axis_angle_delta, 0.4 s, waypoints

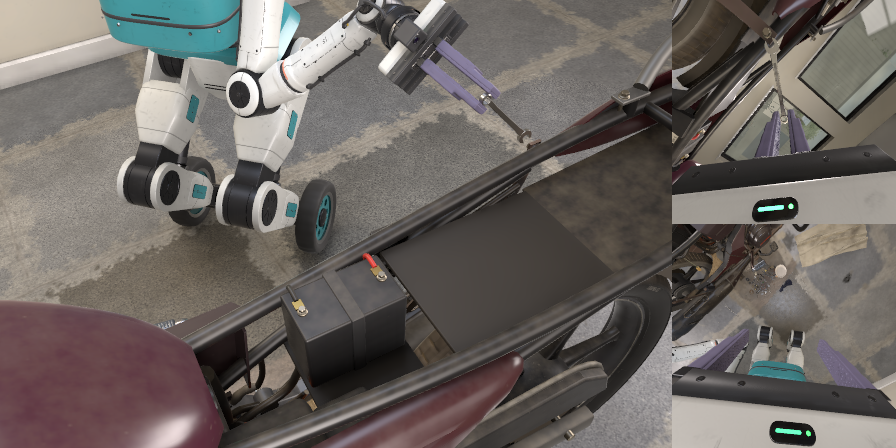R 373 10 1042, 0 0 -100, 0 -100 0, 128. L 347 641 870, 69 72 -3, -52 53 67, 15. Camera 1054 698 1354, -65 -25 -72, -31 95 -5

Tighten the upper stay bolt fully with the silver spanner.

right position: 0.0 0.0 0.0
left position: 0.1 0.3 -0.2; rotation: 0.93 0.32 -0.16 0.2; gripper: 0.0
